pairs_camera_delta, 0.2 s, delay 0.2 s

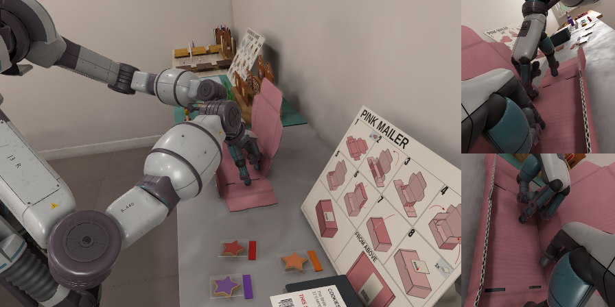R 64 57 1095, 30 89 34, 36 -44 82, 44, tips 21 13 150, 21 102 151, 8 55 93. L 24 4 1224, 22 96 14, -50 -1 87, 0, tips 29 -54 100, 25 -63 155, 9 -54 93. Base. Camera 571, -9 -89 -45

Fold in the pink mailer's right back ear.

R: position x=-25 y=+34 z=-62 rotation rx=+0.1 ry=-2.6 rz=-2.3 grip=+1 thumb thumb_x=+0 thumb_y=+0 thumb_z=+0 index index_x=+0 index_y=+1 index_z=+0 middle middle_x=+0 middle_y=+0 middle_z=+0 | L: position x=+3 y=+19 z=+9 rotation rx=+1.3 ry=-0.6 rz=+0.5 thumb thumb_x=+0 thumb_y=+0 thumb_z=+0 index index_x=-2 index_y=-9 index_z=+1 | base forward=+0 left=+0 turn_left=+0.0
